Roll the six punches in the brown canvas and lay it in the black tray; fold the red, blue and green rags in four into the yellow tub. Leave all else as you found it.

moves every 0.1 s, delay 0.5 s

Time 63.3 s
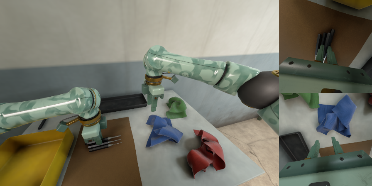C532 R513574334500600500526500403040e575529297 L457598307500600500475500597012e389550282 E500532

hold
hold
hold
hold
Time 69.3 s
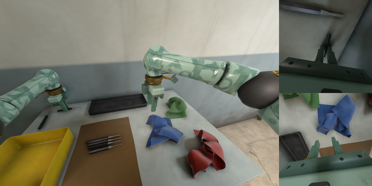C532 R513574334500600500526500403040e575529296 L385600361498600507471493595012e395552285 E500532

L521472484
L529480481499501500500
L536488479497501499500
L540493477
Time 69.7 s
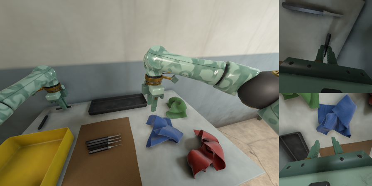C532 R513574334500600500526500403040e575529296 L387593359498600509471491595012e392551283 E500532

L541495477497501499500
L542495477496501499500
L542495477496501499500
L542495477497501498500
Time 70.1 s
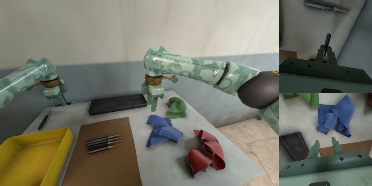C532 R513574334500600500526500403040e575529297 L397583352497600509472490595012e386548279 E500532

L541495477497501498500
L540496476497501499500
L539499474497501499500
L537503471
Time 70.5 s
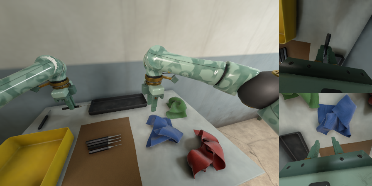C532 R513574334500600500526500403040e575529296 L414581343498600505473495596012e384546277 E500532

L534506469
L532508467
L532509466
L532510466
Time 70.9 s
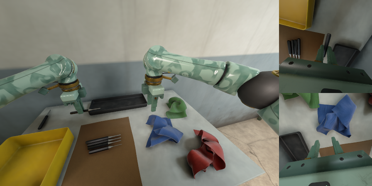C532 R513574334500600500526500403040e575529296 L431580333499600502474498597012e385543278 E500532

L531511468
L523516477
L514521486e506516505
L507520494
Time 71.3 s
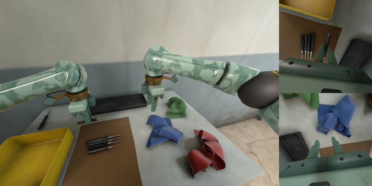C532 R513574334500600500526500403040e575529296 L445583320500600501474499597012e386542279 E500532

L502514498
L501507499
hold
hold
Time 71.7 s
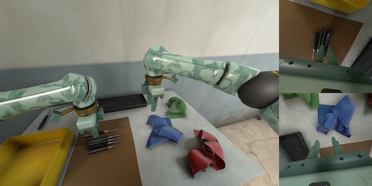C532 R513574334500600500526500403040e575529297 L456589308500600501474499597012e389543282 E500532

hold
L500500499
L500501497
L501502496
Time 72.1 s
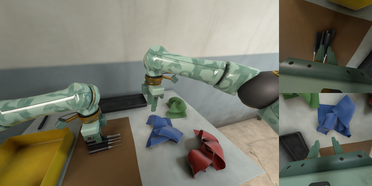C532 R513574334500600500526500403040e575529296 L457595307500600500474500597012e390548282 E500532

L501503495
L501504495
L501504496
L501503497
L501502498
hold
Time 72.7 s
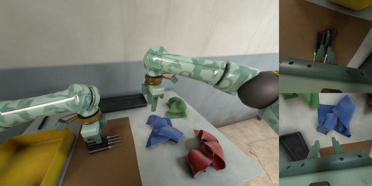C532 R513574334500600500526500403040e575529296 L458595307500600500474500597012e390549282 E500532

hold
hold
hold
hold
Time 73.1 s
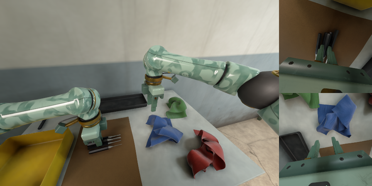C532 R513574334500600500526500403040e575529296 L458597305500600500474500597012e390550282 E500532

L500500500500500500510
hold
hold
hold
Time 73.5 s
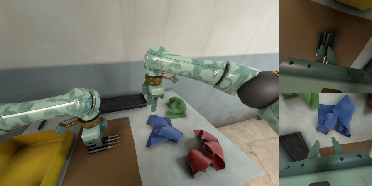C532 R513574334500600500526500403040e575529296 L458598305500600500474500597012e390550282 E500532

L500499499
hold
hold
hold
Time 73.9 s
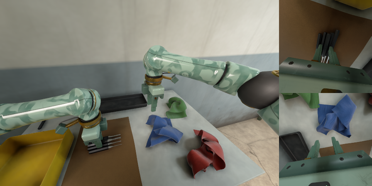C532 R513574334500600500526500403040e575529296 L458598305500600500474500597022e390550282 E500532

L500493500
L499487500500500500503
L495480502500502500500
L489477506500505500500
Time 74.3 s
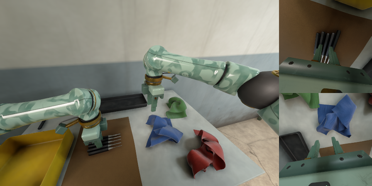C532 R513574334500600500526500403040e575529296 L458598305500600500474500597022e390550282 E500532

L478478512500509500500
L469481518500513500500
L464483520500515500500
L462483521500516501503
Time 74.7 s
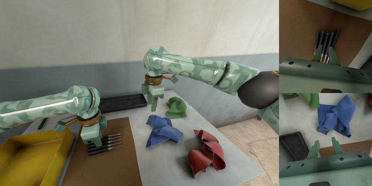C532 R513574334500600500526500403040e575529296 L458595305500600500474500597025e390548282 E500532

L462483521500516501500
L464483521500516500500
L463484520500516500500
L463486519500515501500
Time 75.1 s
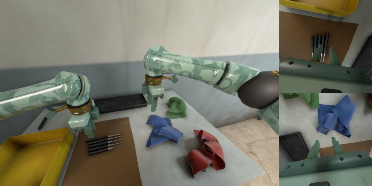C532 R513574334500600500526500403040e575529297 L449586310501600500487500599025e385544278 E500532

L465491515501516501500
L467496512501516501500
L468500509501516501500
L469502507501516501500
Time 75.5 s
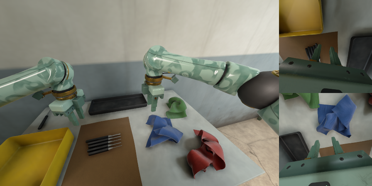C532 R513574334500600500526500403040e575529296 L433579320501600500511500599028e381543273 E500532

L469502507501517501500e493501491
L469502507501516501500e494500492
L469502507501516501500
L469503506501517501500
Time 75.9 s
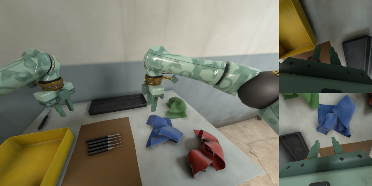C532 R513574334500600500526500403040e575529296 L418575327500600500534500594028e378544271 E500532

L469503506502517501500
L469503506502516501500
L469503507501516501500
L470502507501516501500
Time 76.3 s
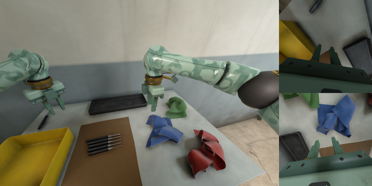C532 R513574334500600500526500403040e575529296 L404576330500600501556499583028e376545267 E500532

L470502507501517501500
L470504506501516502500
L474512505501513501500
L478520504501510501500
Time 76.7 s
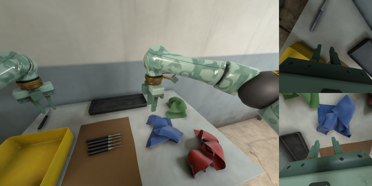C532 R513574334500600500526500403040e575529296 L391577333499600503575499566028e375548266 E500532

L485527502
L491529500
L494524499
L496515499
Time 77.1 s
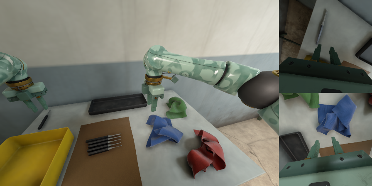C532 R513574334500600500526500403040e575529296 L378579336499600504589499546028e376551267 E500532

L499507500
L500502500500501500500
hold
hold
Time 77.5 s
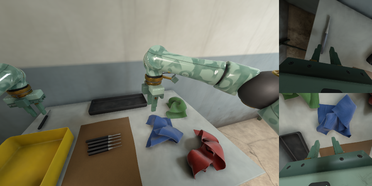C532 R513574334500600500526500403040e575529296 L370590337499600505592499538028e376558266 E500532

L500505500
L500511501
L500515501
L500513501
